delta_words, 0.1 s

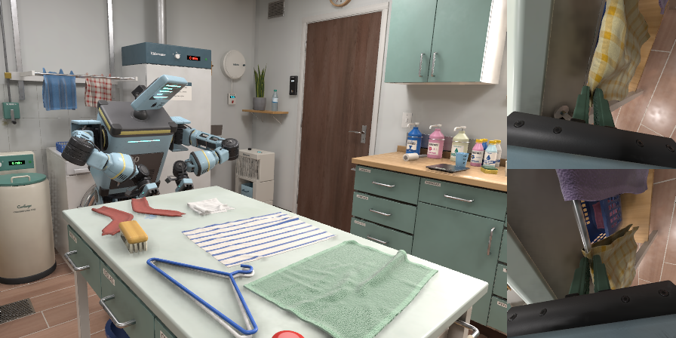R -418 526 1579, 51 73 -44, -48 67 56, 8. L -298 526 1680, 31 73 -61, -48 68 56, 9. Base. Camera 1300, 1 20 98, 100 -3 0

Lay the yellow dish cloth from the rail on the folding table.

R left 1 down 1 tipaway 0 close 1 L up 1 tipaway 0 close 1 B500500500
